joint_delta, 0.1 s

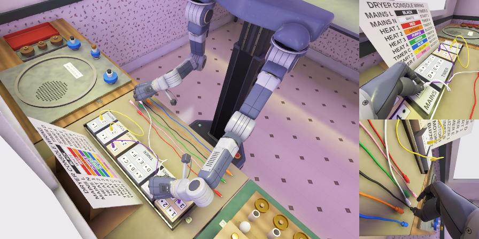R joints -6 -5 -13 109 -50 -83 12, 398 -266 42, -11 -63 -77, 98 -18 0, 9, tips 15 30 124, 15 65 126, 6 44 74, -10 40 66, -21 39 60. L joints 10 58 6 28 45 -84 -42, 630 141 72, -34 -48 -81, -81 59 -1, 0, tips 14 -40 126, 17 -49 125, 7 -44 66, -10 -42 59, -21 -41 53. Torso joints 575. Base. Camera 883 437 920, -47 -41 -78, -71 70 7

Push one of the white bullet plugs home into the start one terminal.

R500500500500500500500501t500500500i501500500m500500500r500499500l500500500 L500498501492501508492501t502487496i501510496m500499499r500499499l500500500 B500500500
